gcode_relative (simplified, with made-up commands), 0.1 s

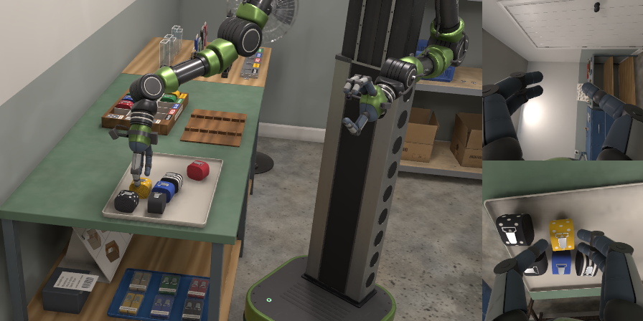R 678 -242 65, -1 -1 -100, -82 -57 1, 45, tips 0 -31 145, 12 30 147, -12 31 147. L 441 221 349, 99 -6 16, 17 11 -98, 55, tips 0 37 135, 12 -35 135, -12 -36 136. Base. Camera 1642 870 845, -70 -56 -44, -65 76 7

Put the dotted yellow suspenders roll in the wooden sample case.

T1 G91 G1 X0.4 Y-0.1 Z-1.8 A0.0 B0.0 C0.0 S45.7
T2 G91 G1 X0.0 Y0.0 Z0.0 A0.0 B0.0 C0.0 S55.2
